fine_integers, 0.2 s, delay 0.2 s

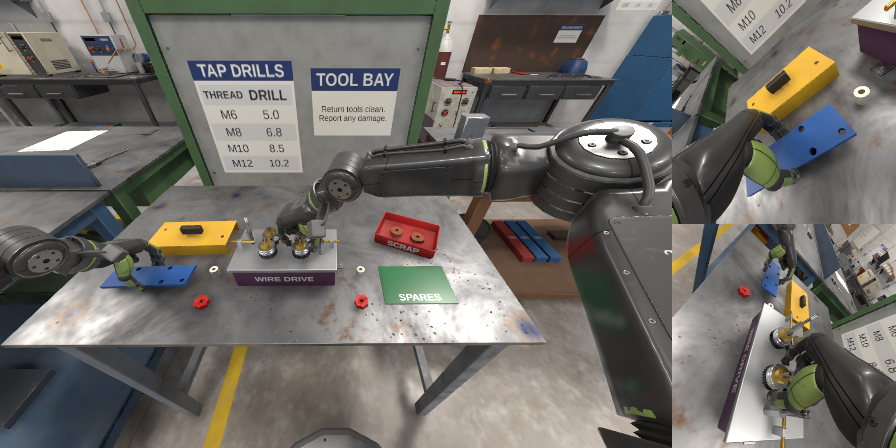R 480 86 942, 12 -3 -99, 27 96 0, 30, tips 17 16 125, 16 77 126, 7 44 66, -10 42 57, -22 40 52. L 449 456 870, 1 -1 -100, -100 -2 -1, 52, tips 15 -13 124, 24 -80 125, 6 -80 126, -10 -43 56, -22 -41 51. Base. Head 0 40. Camera 107 3 1318, 76 0 -64, 0 -100 0
48042,8576,94240,4113,29870,-206,2958,1676,1571,12458,1551,7681,12572,666,4376,6585,-1001,4179,5737,-2205,4042,5210,44860,45602,87004,-22391,22030,-145,5212,1506,-1273,12432,2360,-7980,12526,643,-7989,12600,-1036,-4292,5565,-2197,-4131,5076,0,0,0,2,6983

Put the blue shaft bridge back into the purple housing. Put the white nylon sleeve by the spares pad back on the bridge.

48046,8580,95612,4089,29857,-182,2963,1534,1578,12451,1551,7754,12568,666,4361,7342,-998,4126,6427,-2164,3881,5820,44861,45592,87086,-22388,22028,-147,3723,1760,-4327,11803,2233,-6512,12277,592,-6462,12211,-1050,-4318,5520,-2156,-4129,5085,11,1,1,5,6981
